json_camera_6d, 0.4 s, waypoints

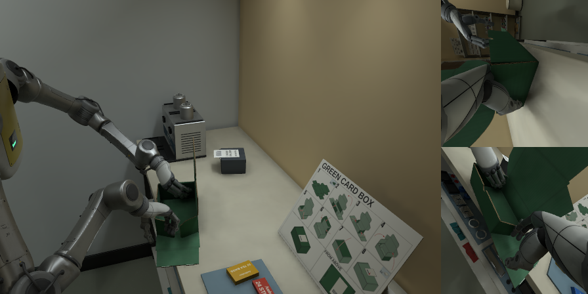R -199 282 1197, 4 91 41, 73 -31 61, 52, tips 13 17 134, 25 85 135, 7 85 135, -12 85 131. L -141 182 1473, 77 52 36, -12 -43 89, 7, tips 17 -39 134, 24 -62 134, 6 -64 135, -12 -66 132. Base. Camera 1651, -1 -90 -43
{"right": {"position": [-0.199, 0.282, 1.197], "rotation": [-0.684, -0.274, 0.676, 0.729, -0.310, 0.611], "gripper": 0.052, "thumb": [0.013, 0.017, 0.134], "index": [0.025, 0.085, 0.135], "middle": [0.007, 0.085, 0.135], "ring": [-0.012, 0.085, 0.131]}, "left": {"position": [-0.141, 0.182, 1.473], "rotation": [-0.624, 0.733, 0.272, -0.121, -0.434, 0.893], "gripper": 0.007, "thumb": [0.017, -0.039, 0.134], "index": [0.024, -0.062, 0.134], "middle": [0.006, -0.064, 0.135], "ring": [-0.012, -0.066, 0.132]}, "base": [0.000, 0.000, 0.000]}

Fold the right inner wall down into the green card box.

{"right": {"position": [-0.195, 0.292, 1.170], "rotation": [-0.800, -0.161, 0.578, 0.593, -0.357, 0.722], "gripper": 0.052, "thumb": [0.013, 0.016, 0.134], "index": [0.025, 0.085, 0.135], "middle": [0.007, 0.085, 0.136], "ring": [-0.012, 0.085, 0.131]}, "left": {"position": [-0.138, 0.188, 1.475], "rotation": [-0.592, 0.752, 0.291, -0.114, -0.436, 0.893], "gripper": 0.000, "thumb": [0.018, -0.045, 0.132], "index": [0.024, -0.058, 0.132], "middle": [0.006, -0.065, 0.135], "ring": [-0.012, -0.066, 0.132]}, "base": [0.000, 0.000, 0.000]}
